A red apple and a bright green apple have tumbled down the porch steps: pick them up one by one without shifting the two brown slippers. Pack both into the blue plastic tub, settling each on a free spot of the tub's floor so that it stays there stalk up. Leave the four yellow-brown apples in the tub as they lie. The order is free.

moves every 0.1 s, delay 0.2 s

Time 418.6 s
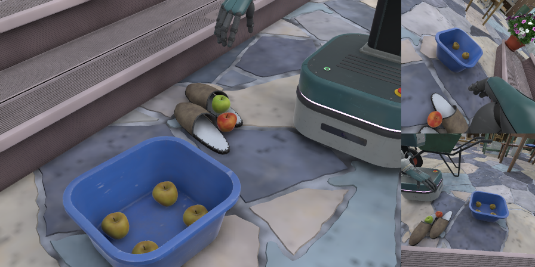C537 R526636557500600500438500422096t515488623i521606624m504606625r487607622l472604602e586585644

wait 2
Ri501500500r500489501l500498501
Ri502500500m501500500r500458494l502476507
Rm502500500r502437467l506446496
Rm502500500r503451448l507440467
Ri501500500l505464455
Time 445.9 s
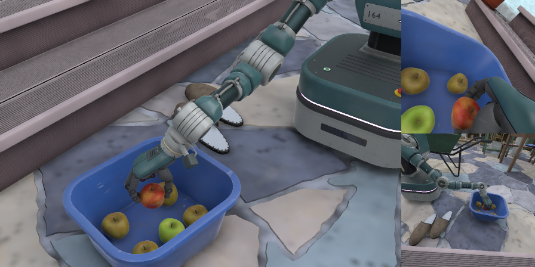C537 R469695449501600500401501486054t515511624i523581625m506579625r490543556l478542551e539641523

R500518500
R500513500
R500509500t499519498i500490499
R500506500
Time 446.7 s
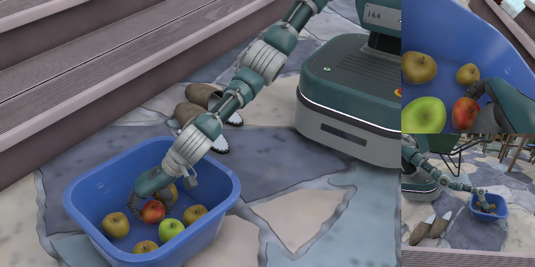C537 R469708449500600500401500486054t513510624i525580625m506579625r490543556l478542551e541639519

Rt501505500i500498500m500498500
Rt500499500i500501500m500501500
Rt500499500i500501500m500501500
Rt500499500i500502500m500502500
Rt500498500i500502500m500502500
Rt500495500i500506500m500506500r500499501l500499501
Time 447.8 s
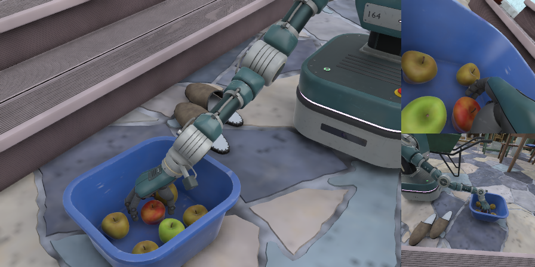C537 R469708449500600500401500486075t514501624i524591625m506592626r490542560l478541555e541639519

R500482501
R501472501r500500502l500500501
R501464500
R500456500m501500500
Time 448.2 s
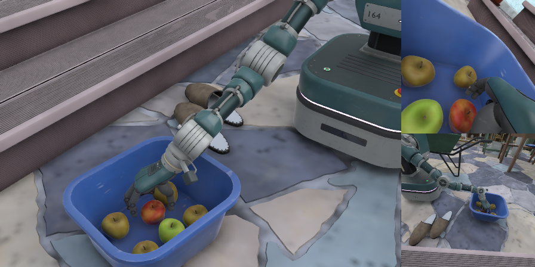C537 R469704449500600500401500486075t515501624i524591625m506592625r490540565l479539559e541640520

R500452501t500497500i500504500m501503500
R501449500t500492500i500509500m500508500e490493503
R501448500t500491500i500509500m500509500
R502448502
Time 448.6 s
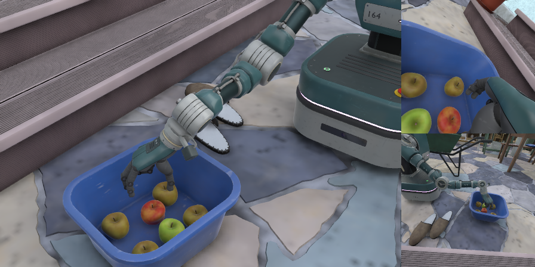C537 R469685449500600499401500486080t515499624i524594625m507594626r490540566l478539559e539641524

R505449504
R509452508
R514457512
R517465516
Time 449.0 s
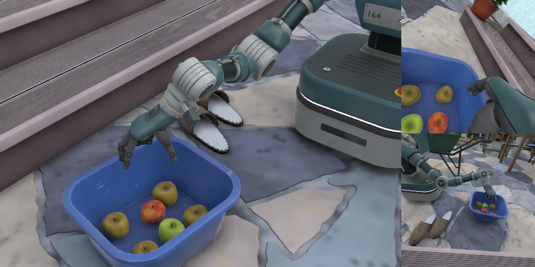C537 R470663450500600499401500486095t514492624i524602625m506602626r490540566l478539559e535637524

R519473517
R517480515
R514486512
R508493508
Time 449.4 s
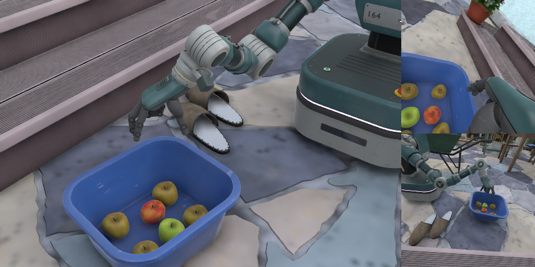C537 R477649457500600499401500485095t514492624i524602625m506602625r490540566l478539559e534639527

R504498503
hold
hold
hold
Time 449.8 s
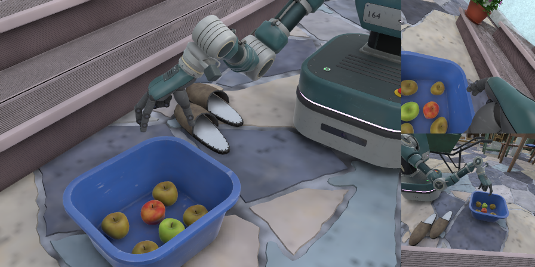C537 R480647460500600499401500485095t514492624i524602625m506602626r490540566l478539559e534640529

hold
hold
hold
hold
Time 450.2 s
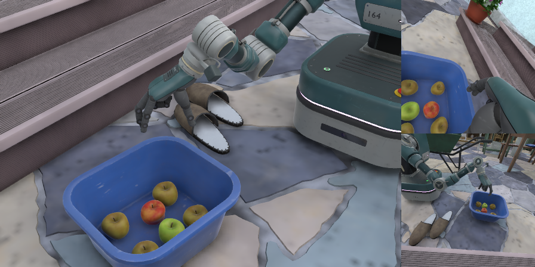C537 R480647460500600500401500485095t514492624i524602625m506602625r490540566l478539559e534640529

hold
hold
hold
hold
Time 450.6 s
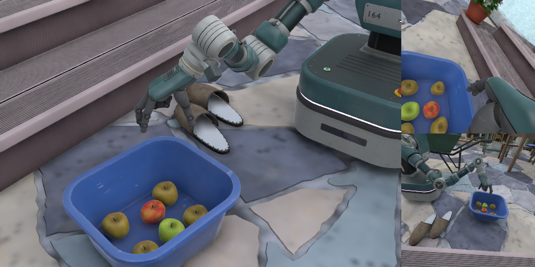C537 R480647460500600500401500485095t514492624i524602625m506602625r490540566l478539559e534640529

done
